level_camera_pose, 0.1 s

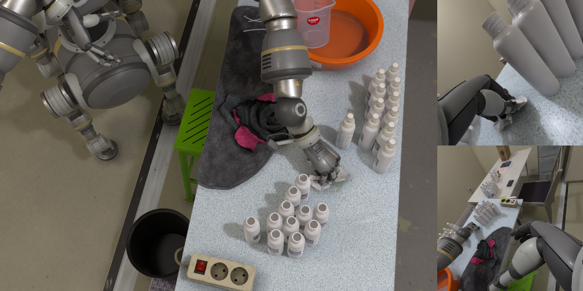R -295 886 686, 80 55 25, -4 46 -89, 81, tips 13 -10 103, 18 89 104, 3 90 105, -11 90 102, -24 88 86. L 145 1221 481, 15 97 -17, -62 22 76, 0, tips 11 -40 104, 20 -42 105, 2 -41 106, -11 -38 102, -23 -40 92. Camera 1234, -8 90 43, 100 9 0
R426722422580555525496546411081t500500500i500500500m500500500r500500500l500500500 L536805370515597483438522576000t500500500i500500500m500500500r500500500l500500500

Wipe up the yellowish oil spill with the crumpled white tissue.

L541806373515598484438522576000t504478490i496515493m502507496
